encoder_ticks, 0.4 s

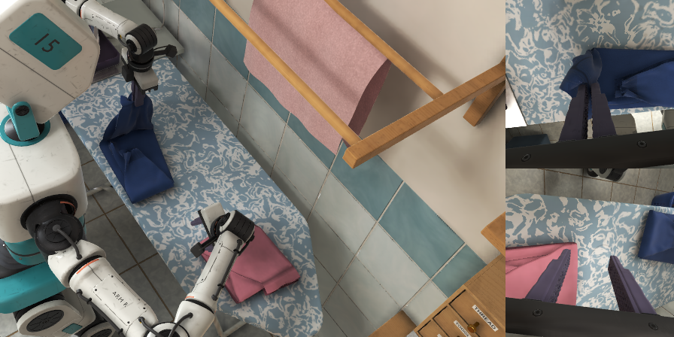R joints 94 78 -95 115 114 -73 32, 381 -250 109, -1 48 -88, -2 88 48, 58. L joints 96 41 -81 111 -83 109 72, 405 193 172, 0 14 -99, 2 -99 -14, 7. Torso joints 375. Base. Camera -20 -817 1361, 40 44 -80, 84 -52 14
3115,2933,970,3361,3347,1223,2416,58,3142,2512,1130,3315,1102,3283,2871,7,375,0,0,2048

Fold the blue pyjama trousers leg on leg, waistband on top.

3116,2935,971,3360,3349,1221,2415,58,3166,2491,1104,3307,1112,3275,2884,4,373,0,0,2048
